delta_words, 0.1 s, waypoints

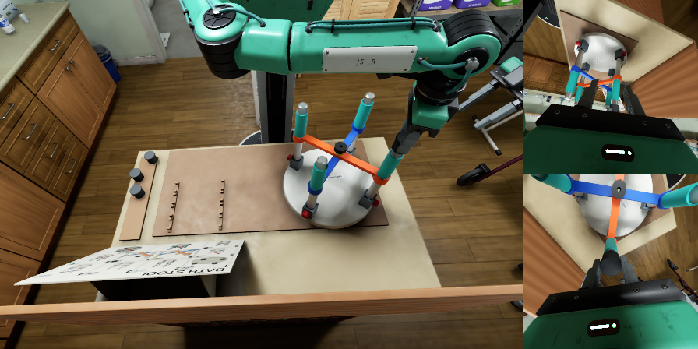R 282 432 357, 0 100 -1, 32 0 95, 37. L 470 451 440, -63 76 -14, 21 0 -98, 50. Base. Camera 766, -5 84 54, 100 5 0

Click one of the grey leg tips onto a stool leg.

R down 15 tipaway 1 close 37 L right 0 tipaway 0 B500501500
